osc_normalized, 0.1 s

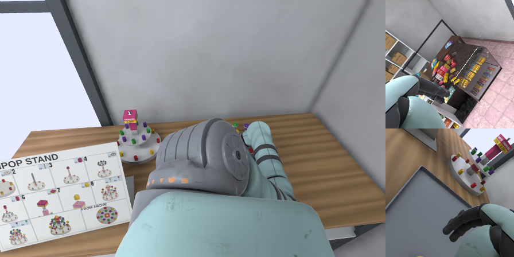R -93 -586 75, 1 -1 -100, 96 -28 1, 44, tips 13 11 105, 20 68 105, 5 68 105. L 413 293 607, 1 0 -100, -100 0 -1, 81, tips 13 10 103, 18 -89 104, 3 -90 105. Base. Head -85 44. Camera -2 -82 719, 6 -72 -69, -100 -9 0

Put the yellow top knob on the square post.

[-0.015, 0.002, -0.031, -0.006, 0.004, 0.016, -0.09, 0.000, 0.000, 0.000, 0.000, 0.000, 0.000, 0.000, 0.000, 0.000, 0.000, 0.000, 0.000, 0.000, 0.000, 0.000, -1.00, 0.000, 0.000, 0.000, 0.000, 0.000, 0.000, 0.000, 0.000, 0.000, 0.000, 0.000, 0.000, 0.000, 0.000]
